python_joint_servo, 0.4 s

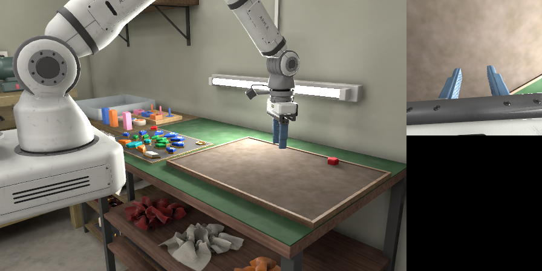R joints 7 48 93 0 39 19, 639 -75 70, 0 1 -100, 45 89 0, 43. Torso joints 508. Base. Camera -53 -733 355, 53 81 -27, 83 -55 -3
arm.servo_j([0.130, 0.839, 1.622, 0.007, 0.686, 0.327])
arm.gripper.move(0.043)
torso.move(0.508)
base.move(0.000, 0.000, 0.000)

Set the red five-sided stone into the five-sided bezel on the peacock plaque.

arm.servo_j([0.225, 1.015, 1.240, -0.001, 0.885, -0.018])
